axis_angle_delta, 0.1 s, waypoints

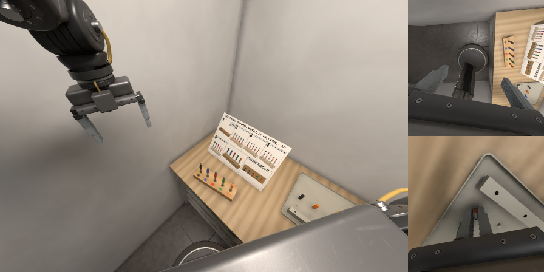R -1 -704 28, 0 0 -100, 14 99 0, 11. L 431 118 543, -8 -2 -100, 25 -97 0, 110. Base. Camera 128 -21 787, 67 -17 -72, -24 -97 0

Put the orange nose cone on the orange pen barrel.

right position: 2.9 2.6 2.9; rotation: -0.01 -0.01 1.00 8.8; gripper: 0.8
left position: 0.0 0.0 0.0
base: 0.0 0.0 0.0
